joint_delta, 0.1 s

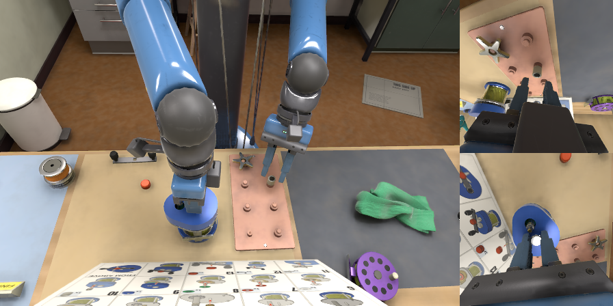R joints -28 29 54 0 -83 -65, 538 24 107, 0 0 -100, -100 -4 0, 20. L joints -2 -16 96 8 -55 162, 423 180 62, 44 -13 -89, 29 96 0, 30. Torso joints 845. Base. Camera 797 94 600, -61 -3 -79, -10 99 4

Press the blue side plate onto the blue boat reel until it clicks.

R500502489500510500494 B500500500
